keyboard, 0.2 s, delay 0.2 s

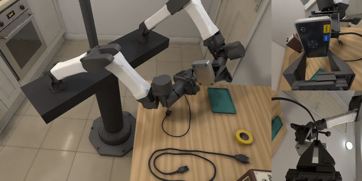R 217 505 586, 76 -17 63, -40 -88 25, 14. L 287 523 557, -46 28 -84, -69 48 54, 70. Camera 681, -2 72 69, 100 2 0

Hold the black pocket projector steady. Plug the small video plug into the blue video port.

R> f1 w1 z15 L> x10
